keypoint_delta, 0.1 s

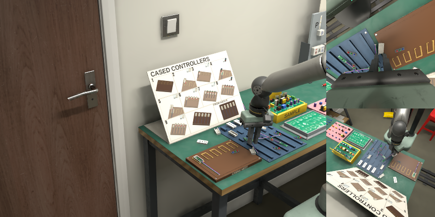R 320 806 1316, -7 100 3, -97 -6 -22, 12. Camera 857, -1 45 89, 100 2 0

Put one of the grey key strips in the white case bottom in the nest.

R546497533502500499501500506
